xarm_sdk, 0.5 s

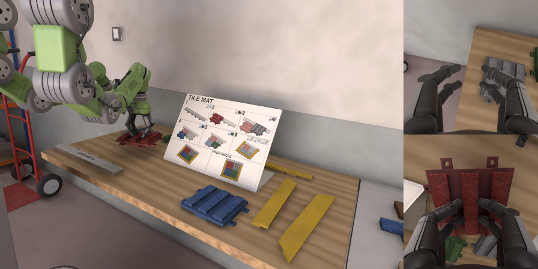R 484 -15 868, 1 0 -100, -36 93 0, 24, tips 18 -20 146, 18 20 146, -18 20 146, -18 -20 146. L 620 275 905, 58 8 -81, 18 -98 3, 36, tips 19 26 147, 18 -26 146, -18 -25 146, -18 26 146. Base. Camera -260 -822 1227, 80 52 -31, 56 -82 6
right.set_servo_cartesian([484.4, -15.0, 867.8, -179.9, 0.3, -159.0])
right.set_gripper_position(160)
right.move_thumb(18.5, -19.9, 146.3)
right.move_index(18.4, 19.9, 146.2)
right.move_middle(-18.4, 19.8, 146.4)
right.move_ring(-18.4, -19.9, 146.2)
left.set_servo_cartesian([620.2, 275.2, 905.4, 177.7, -36.1, 11.8])
left.set_gripper_position(244)
left.move_thumb(18.5, 26.2, 146.8)
left.move_index(18.4, -26.0, 146.3)
left.move_middle(-18.4, -25.5, 146.2)
left.move_ring(-18.4, 26.0, 146.4)
base.move(0.0, 0.0, 0.0)

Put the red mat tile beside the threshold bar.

right.set_servo_cartesian([447.9, -1.0, 869.5, -180.0, 0.2, -117.8])
right.set_gripper_position(62)
right.move_thumb(18.5, -8.4, 142.3)
right.move_index(18.4, 3.9, 140.4)
right.move_middle(-18.4, 2.9, 140.6)
right.move_ring(-18.4, -3.3, 140.3)
left.set_servo_cartesian([620.3, 275.1, 905.4, 177.7, -36.1, 11.8])
left.set_gripper_position(245)
left.move_thumb(18.1, 25.4, 146.7)
left.move_index(18.4, -26.1, 146.3)
left.move_middle(-18.4, -25.6, 146.1)
left.move_ring(-18.4, 25.7, 146.3)
base.move(0.0, 0.1, 0.0)
